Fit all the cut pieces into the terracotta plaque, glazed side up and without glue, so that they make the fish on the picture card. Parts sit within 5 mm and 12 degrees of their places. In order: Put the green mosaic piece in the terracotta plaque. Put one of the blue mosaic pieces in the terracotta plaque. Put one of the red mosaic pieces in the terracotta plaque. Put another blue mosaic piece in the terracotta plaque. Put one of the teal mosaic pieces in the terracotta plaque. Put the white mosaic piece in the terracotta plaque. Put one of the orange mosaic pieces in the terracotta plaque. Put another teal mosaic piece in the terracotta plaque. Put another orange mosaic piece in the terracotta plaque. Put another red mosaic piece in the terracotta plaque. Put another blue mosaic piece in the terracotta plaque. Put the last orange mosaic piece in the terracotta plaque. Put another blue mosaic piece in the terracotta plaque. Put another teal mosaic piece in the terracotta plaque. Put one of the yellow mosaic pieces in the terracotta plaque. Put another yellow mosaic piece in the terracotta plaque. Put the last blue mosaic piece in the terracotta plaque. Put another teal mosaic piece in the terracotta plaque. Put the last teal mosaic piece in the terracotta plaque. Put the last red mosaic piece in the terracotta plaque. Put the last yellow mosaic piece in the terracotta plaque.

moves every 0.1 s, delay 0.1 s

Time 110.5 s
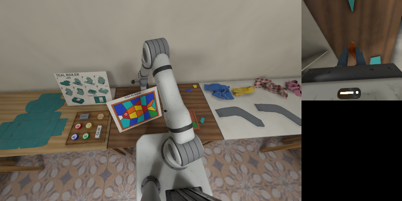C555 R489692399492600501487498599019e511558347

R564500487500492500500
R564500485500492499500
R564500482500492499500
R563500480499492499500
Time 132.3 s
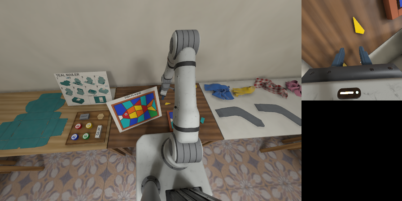C555 R529693393500600500479500402039e531554348

R458505532501473501500
R465509523501478501500
R475510514500485500500
R484508507500491500500
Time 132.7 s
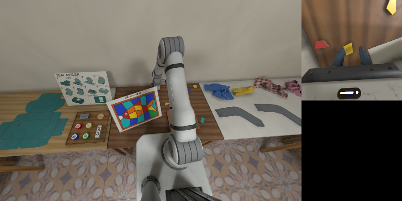C555 R513695405500600501515501401039e522561352

R493504503
hold
hold
hold
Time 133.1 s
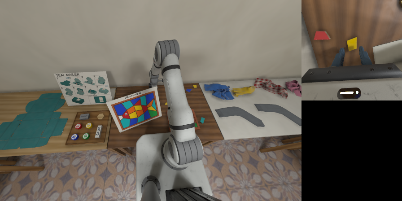C555 R510697407500600501520501402039e521563352

hold
R500507499
R500514499
R500519499
R500516500
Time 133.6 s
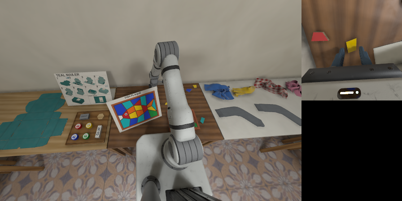C555 R510701406500600501520501402039e521565353

R500511500
R499505500501500500486
hold
R499500499
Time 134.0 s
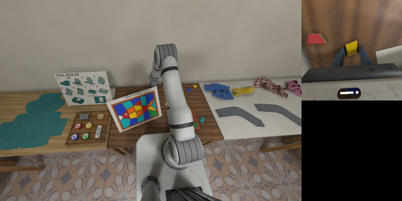C555 R510705406500600501520501402039e521568355

hold
hold
R500500500
R500500500500500500496
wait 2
R500492500
R500483500500499500500
